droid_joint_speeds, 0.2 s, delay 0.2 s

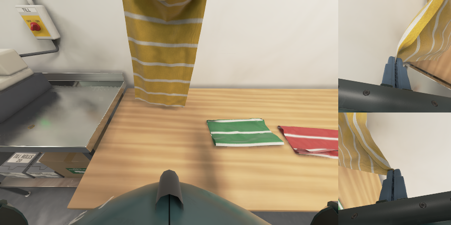R joints 123 23 -75 68 -100 86 -47, 599 -109 1332, 75 15 -65, 66 -1 75, 1. L joints 127 26 -85 66 -92 81 -52, 610 141 1323, 73 -15 -67, -67 1 -74, 2. Torso joints 349. Base. Head 0 43. Camera 112 0 1282, 73 0 -68, 0 -100 0

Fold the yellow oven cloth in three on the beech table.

[-0.01, 0.04, 0.01, 0.00, 0.00, -0.05, -0.08, 0.99, -0.01, -0.01, 0.00, -0.04, 0.00, -0.01, -0.04, 0.99, 0.000, 0.000, 0.000, 0.00, 0.00, 0.00]
